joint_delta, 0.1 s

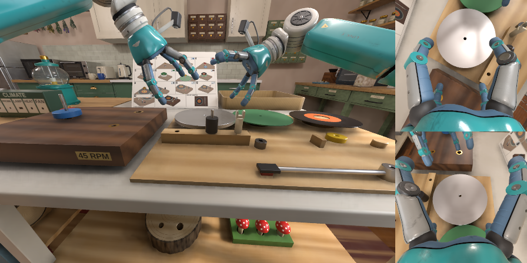R joints 57 46 -27 84 -76 74 -90, 561 -149 135, 11 82 -56, 64 -50 -59, 126, tips 0 -90 111, 90 0 112, 0 90 112, -90 0 112. L joints 74 26 -40 87 -108 84 -55, 542 -3 131, 22 -50 -84, -53 -78 33, 123, tips 0 68 123, 67 0 124, 0 -68 123, -67 0 123. Torso joints 350. Base. Head -8 23. Camera 170 -14 155, 91 -13 -40, -15 -99 0

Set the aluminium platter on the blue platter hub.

R493488507488512498470500t500500500i500500500m500501499r500500499 L494463504441520459448499t500501501i500500500m500501500r499500500 B500500500 E500500
